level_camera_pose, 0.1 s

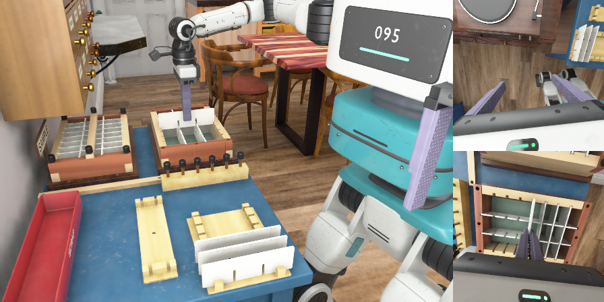R -123 425 1035, 0 100 -1, -28 1 96, 3. L 246 234 270, 0 100 0, -49 0 87, 128. Base. Camera 1263, 0 47 88, 100 0 0
R469606509500600499472501596003 L562558317500600500451500587128 B500500500

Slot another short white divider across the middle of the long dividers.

R469611509500600499472501596000
